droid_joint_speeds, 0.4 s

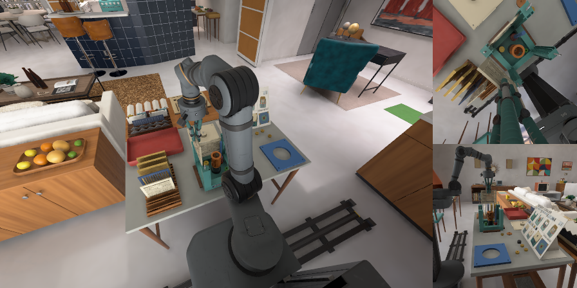R joints 10 -21 9 101 -23 84 -12, 519 35 336, 0 1 -100, -2 -100 -1, 11. Torso joints 800. Base. Camera 13 139 853, 62 -25 -74, -37 -93 0

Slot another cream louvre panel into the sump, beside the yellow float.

[-0.01, -0.01, 0.01, 0.07, 0.04, -0.11, 0.04, 1.00, 0.000, 0.000, 0.000, 0.000]
